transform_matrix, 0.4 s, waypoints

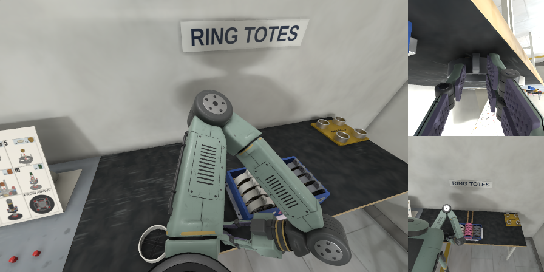R 387 -124 30, 40 68 -61, -86 51 0, 26. Base. Head -13 40. Camera 239 -19 547, 75 -17 -64, -22 -97 0
matrix: -0.311 -0.861 0.403 0.387 -0.526 0.509 0.681 -0.124 -0.791 0.000 -0.611 0.030; gripper: 0.026
base: 0.000 0.000 0.000
head: -0.226 0.699

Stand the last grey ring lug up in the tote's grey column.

matrix: -0.312 -0.860 0.403 0.387 -0.527 0.510 0.680 -0.124 -0.791 0.000 -0.612 0.030; gripper: 0.000
